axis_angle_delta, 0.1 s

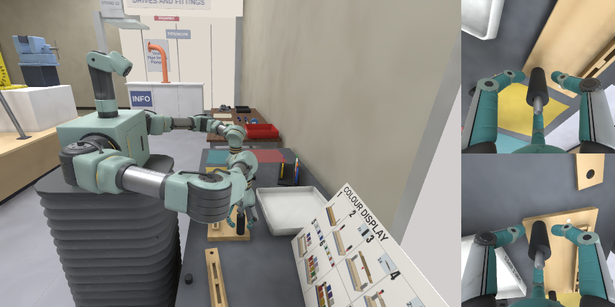R 486 -101 74, 0 0 -100, -77 64 0, 50, tips 0 -33 146, 29 17 146, -28 17 146. L 482 221 76, 0 0 -100, -50 -87 0, 50, tips 0 33 146, 29 -17 146, -28 -16 146. Base. Camera 406 -779 617, 5 93 -37, 100 -5 1

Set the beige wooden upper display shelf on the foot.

right position: 0.0 0.0 2.8; gripper: 5.0; thumb: 0.0 0.0 0.0; index: 0.0 0.1 0.0; middle: 0.0 0.0 0.0
left position: -0.1 0.0 1.8; rotation: 0.98 -0.07 -0.20 0.1; gripper: 5.0; thumb: 0.0 0.0 0.0; index: 0.0 0.0 0.0; middle: 0.0 0.0 0.0
base: 0.0 0.0 0.0
